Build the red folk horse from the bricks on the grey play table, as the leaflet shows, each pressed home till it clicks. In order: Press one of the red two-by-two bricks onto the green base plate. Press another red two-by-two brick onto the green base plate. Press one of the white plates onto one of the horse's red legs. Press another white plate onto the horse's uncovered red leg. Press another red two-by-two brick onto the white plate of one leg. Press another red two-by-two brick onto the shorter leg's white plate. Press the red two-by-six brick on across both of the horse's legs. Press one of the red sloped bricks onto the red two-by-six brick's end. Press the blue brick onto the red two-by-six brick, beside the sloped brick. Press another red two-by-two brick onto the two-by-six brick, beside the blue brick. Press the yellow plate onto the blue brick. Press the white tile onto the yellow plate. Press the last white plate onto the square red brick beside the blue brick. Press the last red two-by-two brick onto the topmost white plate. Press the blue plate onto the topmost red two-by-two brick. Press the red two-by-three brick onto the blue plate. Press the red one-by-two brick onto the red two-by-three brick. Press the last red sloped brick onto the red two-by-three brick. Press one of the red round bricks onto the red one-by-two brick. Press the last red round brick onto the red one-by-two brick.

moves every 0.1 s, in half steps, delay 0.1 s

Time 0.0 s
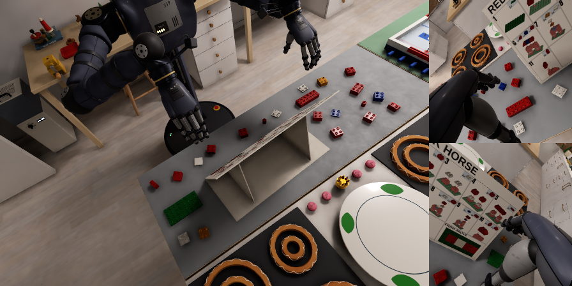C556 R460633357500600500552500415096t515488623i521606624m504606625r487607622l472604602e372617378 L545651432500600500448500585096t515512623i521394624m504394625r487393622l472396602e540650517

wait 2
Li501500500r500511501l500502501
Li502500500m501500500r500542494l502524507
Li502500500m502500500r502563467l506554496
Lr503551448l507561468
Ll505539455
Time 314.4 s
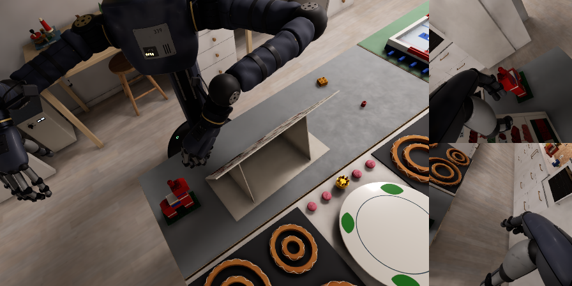C556 R371617317500600500530500404096t515488623i521606624m504606625r487607622l472604602e315611387 L468648343497600500576502565035t515478624i524428625m507428626r490460566l479461560e545601409

L584502565502486500500
L582502565500486498500
L581502563500486498500
L582504565502486500500
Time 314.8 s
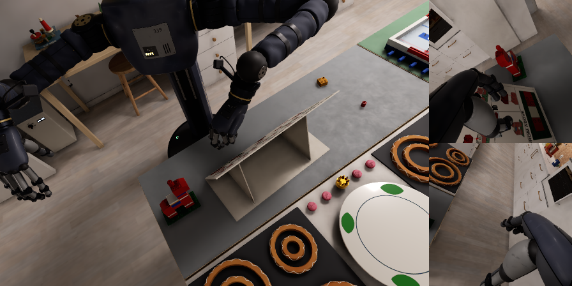C556 R371617317500600500530500404096t515488623i521606624m504606625r487607622l472604602e315611387 L487648357498600499568502573035t515478624i524428625m507428626r490460566l479461560e557604431

L582504565502486500500
L580502568502486500500
L580502566502486498500
L582502565502486498500
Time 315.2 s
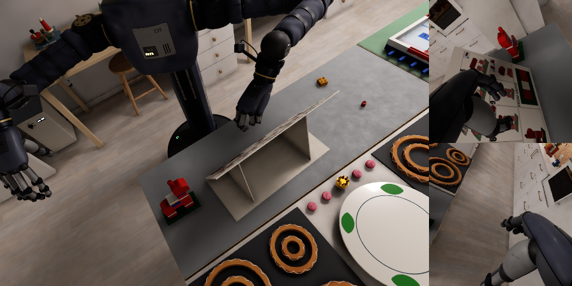C556 R371617317500600500530500404096t515488623i521606624m504606625r487607622l472604602e315611387 L502649370498600500561501579035t515478624i524428625m507428626r490460566l479461560e561608455

L582502565502486500500
L582502565500486500500e482528605
L580502566500486500500
L580504566502486500500
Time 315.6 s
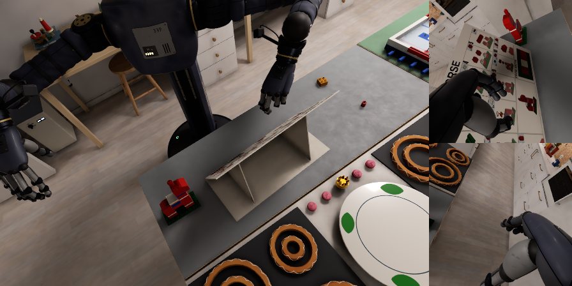C556 R371617317500600500530500404096t515488623i521606624m504606625r487607622l472604602e314611387 L520649384498600499552502585035t515478624i524428625m507428626r490460566l479461560e558614479

L584506565502486498500
L585508561502484498500
L587512557502484500500e467520565
L588516550500486500500e470518549
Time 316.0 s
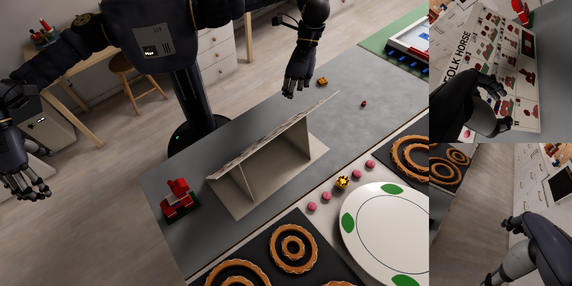C556 R371617317500600500530500404096t515488623i521606624m504606625r487607622l472604602e314611387 L539651398499600500542501591035t515478624i524428625m507428626r490460566l479461560e550618496

L591522544500486498500e475514538
L592528540502484498500e480510529
L593532533502484500500e488510516
L593536528502484500500e495510505
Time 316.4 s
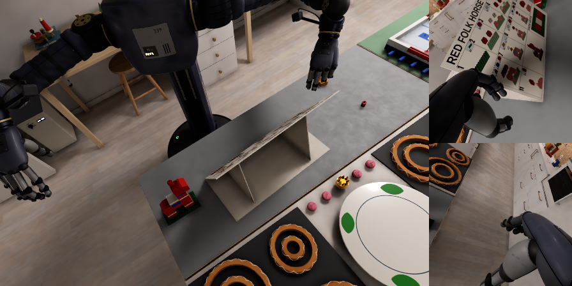C556 R371617317500600500530500404096t515488623i521606624m504606625r487607622l472604602e315611387 L559657407499600500531501595035t515478624i524428625m507428626r490460566l479461560e545621503

L594542519500484498500
L592548511500484498500
L592552505500484498500
L589552500502484498500
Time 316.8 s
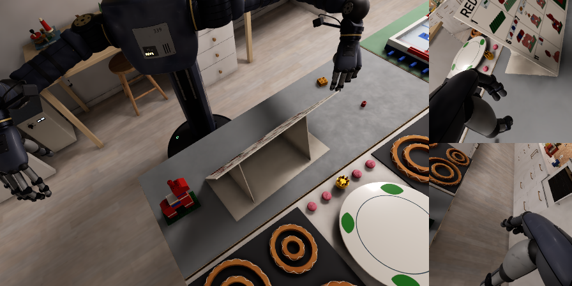C556 R371617317500600500530500404096t515488623i521606624m504606625r487607622l472604602e315611387 L580667410499600499519501598035t515478624i524428625m507428626r490460566l479461560e547622501

L589554498502484498500
L588556496500484498500
L582554497500484498500e519512459
L574550498500486498500
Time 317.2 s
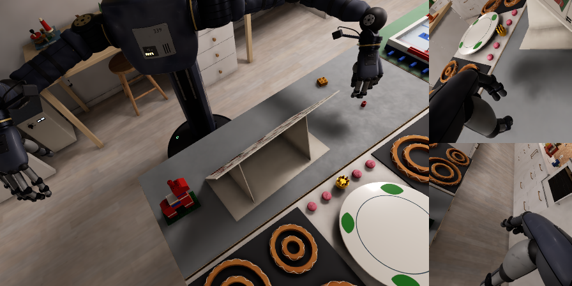C556 R371617317500600500530500404096t515488623i521606624m504606625r487607622l472604602e315611387 L601681410499600500506500600035t515478624i524428625m507428626r490460566l479461560e552624492

L556542498500488498500
L536532497500492498500
L518520500
L506508499
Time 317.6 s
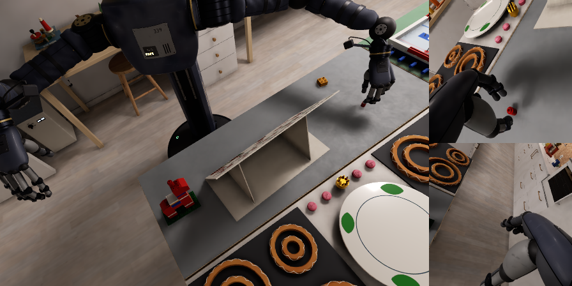C556 R371617317500600500530500404096t515488623i521606624m504606625r487607622l472604602e315611387 L608687410500600500501500600035t515478624i524428625m507428626r490460566l479461560e554625486

hold
hold
hold
L500514500t500495500i500505500m500506500
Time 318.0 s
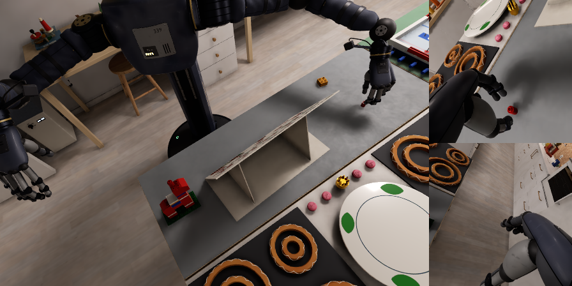C556 R371617317500600500530500404096t515488623i521606624m504606625r487607622l472604602e315611387 L608687409500600500501500600035t515478624i524428625m507428626r490460566l479461560e554625486

L500526502
L500530500i500505500m500506499
L500528500t500496500i500505500m500506499
L500520500t500496500i500505500m500506500
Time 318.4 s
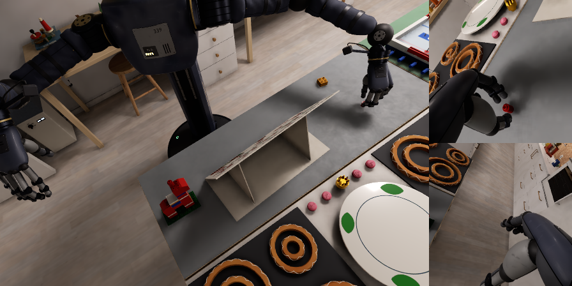C556 R371617317500600500530500404096t515488623i521606624m504606625r487607622l472604602e315611387 L608694410500600500501500600022t515472624i524435625m507436625r490460566l479461560e554626484

L500510500t500496500i500505500
L500504500t500496500i500505500m500505500
Lt500496500i500505500m500505500
Lt500496500i499505500m500505500
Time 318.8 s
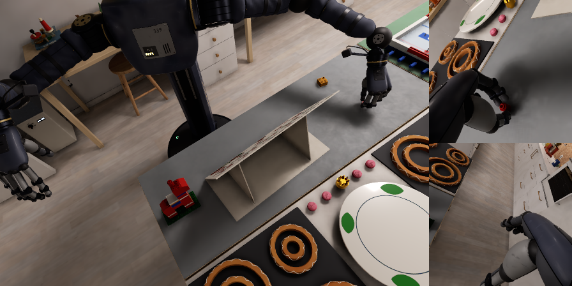C556 R371617317500600500530500404096t515488623i521606624m504606625r487607622l472604602e315611387 L608695410500600500501500600012t515468624i524441625m507442626r490460566l479461560e554627484

Lt500501500i499505500m500501500
Lt500501500i500505500
Lt500498499i500501499m499502499
Lt501491498i500502499m499505498r500500499l500500499
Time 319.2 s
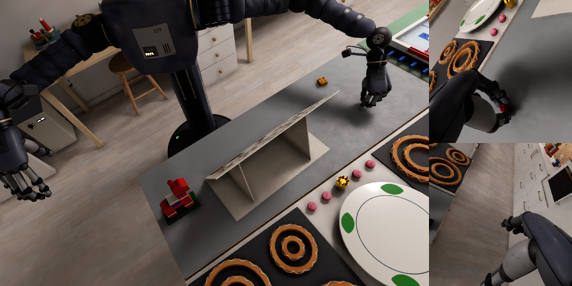C556 R371617317500600500530500404096t515488623i521606624m504606625r487607622l472604602e315611387 L608695410500600500501500600010t515469624i524445625m506443625r490460566l479461560e554627484

Lt501486496i499503498m499506497r500500497l501500497
Lt501488497m500505498
Li499505498m500506498r500500497l501499497
Lr500500497l501500497
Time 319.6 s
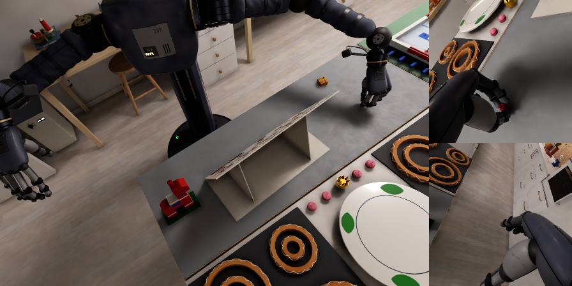C556 R371617317500600500530500404096t515488623i521606624m504606625r487607622l472604602e315611387 L608695410500600500501500600008t515467624i524444625m506443625r490460563l479461557e554627484

L500498500l500500498
L498494500t500489497m500506497r500500497l500500498
L492478499l500500498
L482462500500502500500m500507497r500499497l500499498
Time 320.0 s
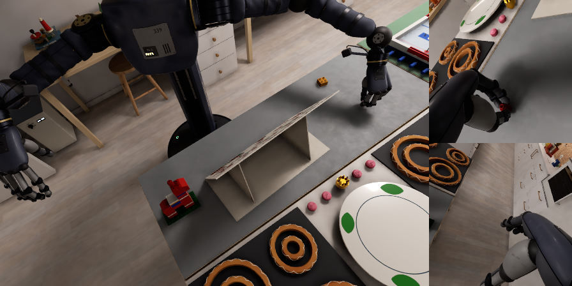C556 R372617317500600500530500404096t515488623i521606624m504606625r487607622l472604602e315611387 L607693409500600500501500600008t515467624i524444625m507443626r490460559l479460554e554626485

L458448502500506500500t501488497l500499498
L432440501500510500500t501488496i498505498m499507497r500499498
L417436501500510500500t501487496i498506498l500499499
L413438500500510502500t501486496m499508496r499499499l500499499e476490548
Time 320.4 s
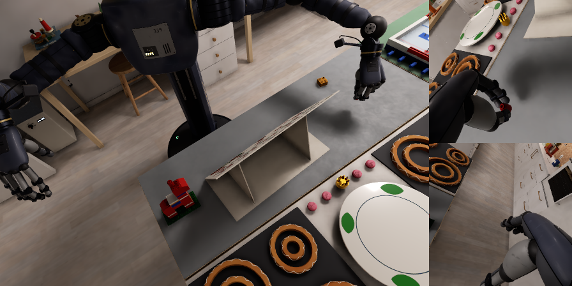C556 R371617317500600500530500404096t515488623i521606624m504606625r487607622l472604602e315611387 L592678410501600500508500600007t515466624i524444625m506443626r490459557l478459552e550623495

L411442500500512502500e477498540
L411444498500512502500r499499499
L411444496500512502500r500499499
L408446493500512502500
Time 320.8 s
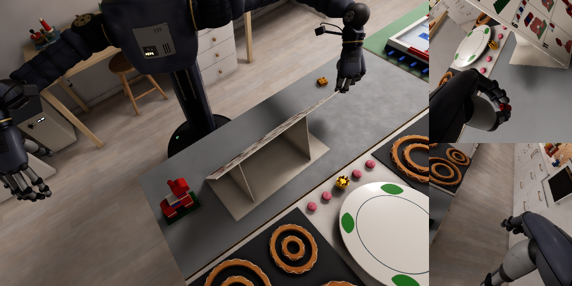C556 R371617317500600500530500404096t515488623i521606624m504606625r487607622l472604602e315611387 L575667409500600500516500599007t515466624i524444625m506444625r490458556l478458551e545621503

L407450487500512500500
L408454480500510500500e498496502
L408456474500510502500e507498489
L409458468500512502500
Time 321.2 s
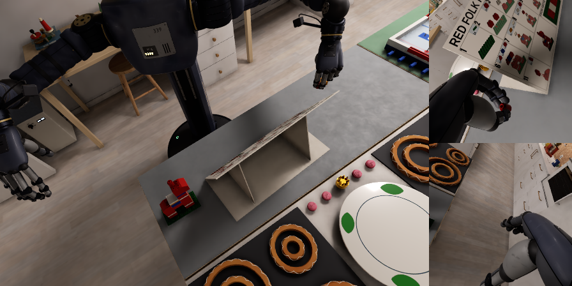C556 R371617317500600500530500404096t515488623i521606624m504606625r487607622l472604602e315611387 L554657405501600500524500597007t515466624i524444625m506444625r490458556l478458551e545619504

L408464462500512502500
L409468456500510502500
L410470450500510502500e534488443
L414474445500510500500e537490432
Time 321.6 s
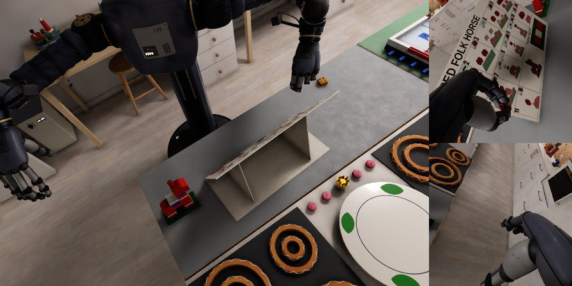C556 R371617317500600500530500404096t515488623i521606624m504606625r487607622l472604602e315611387 L534649396500600501532499595007t515466624i524444625m506444625r490458556l478458551e551616495

L415478443500510500500t500487495r500499500e537482420
L415480441500510500500e535478406
L415482439500510502500e532480399
L415482437498510502500e523478392
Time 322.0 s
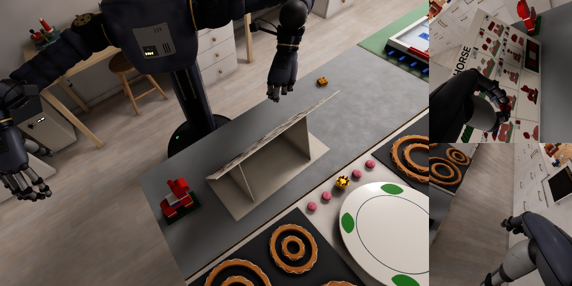C556 R371617317500600500530500404096t515488623i521606624m504606625r487607622l472604602e315611387 L516645383501600501539499592007t515466624i524444625m506444625r490457556l478458551e559611475

L416486435498510500500
L416488435500508500500
L416492435500508500500
L416494435498508500500
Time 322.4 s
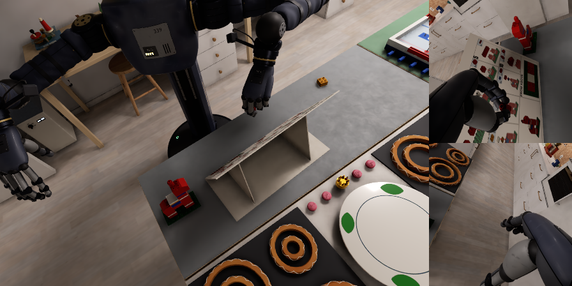C556 R371617317500600500530500404096t515488623i521606624m504606625r487607622l472604602e315611387 L497642369501600501545498589007t515466624i524444625m506444625r490457556l478458551e561607449

L418496435498508500500e478480388
L420500432500508500500e468480387
L420502432500506500500e461484392
L420508432500506500500e456486401
